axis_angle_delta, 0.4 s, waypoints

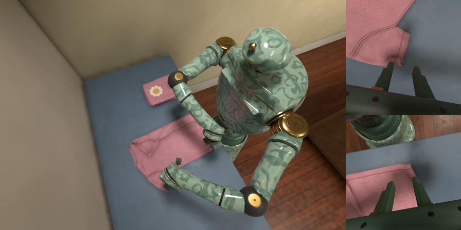R 297 114 84, -13 -2 -99, -6 100 -1, 35. L 585 229 83, 10 8 -99, -55 84 1, 38. Base. Camera 584 297 971, -16 -43 -89, -92 39 -2

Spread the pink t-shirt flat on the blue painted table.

right position: -0.7 1.2 -0.5; rotation: 0.59 0.80 -0.07 0.8
left position: 0.7 -0.2 -0.5; rotation: 0.15 -0.82 0.55 1.2
base: 0.0 0.0 0.0
